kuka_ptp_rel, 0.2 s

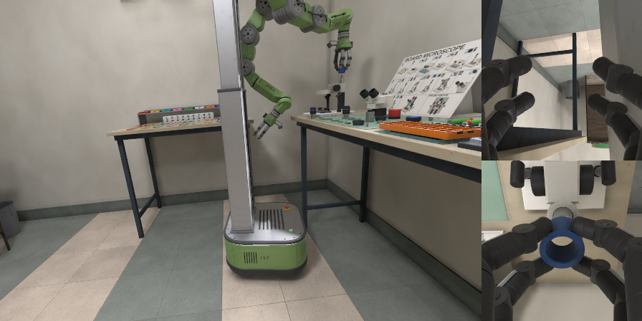R joints -45 41 31 33 129 136 74, 487 216 1078, -2 -2 -100, -17 98 -2, 13, tips 19 -14 145, 18 15 145, -18 15 145, -18 -14 146. L joints -9 -39 15 77 143 116 -126, -11 205 731, -67 7 -74, -11 -99 0, 50, tips 18 33 147, 18 -33 147, -18 -33 147, -18 33 147. Torso joints 844. Base. Camera 47 -1208 943, -13 96 -26, 99 11 -8

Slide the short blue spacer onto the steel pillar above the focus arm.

R: PTP_REL {A1 0.12, A2 -0.60, A3 -1.99, A4 1.49, A5 2.08, A6 -2.56, A7 1.73}
R: GRIP(0.0)
R: SET_index({index_x 1.0, index_y 0.1, index_z 0.1})
R: SET_middle({middle_x 1.0, middle_y -0.7, middle_z 0.3})
R: SET_ring({ring_x 1.0, ring_y 0.2, ring_z 0.8})
L: GRIP(50.2)
